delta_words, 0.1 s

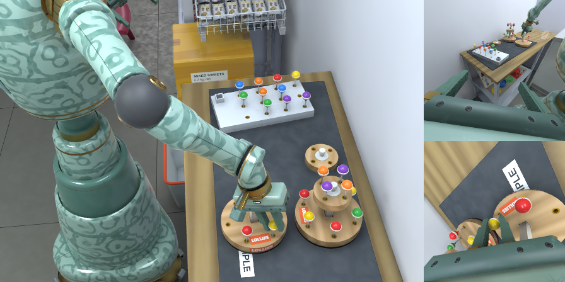R 84 1017 671, 30 94 -14, -90 33 28, 23. L -274 897 1390, 71 35 -61, -69 22 -69, 110. Base. Camera 1095, -4 73 68, 100 6 0

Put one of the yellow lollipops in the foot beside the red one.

R up 1 open 13 L right 0 B500500500
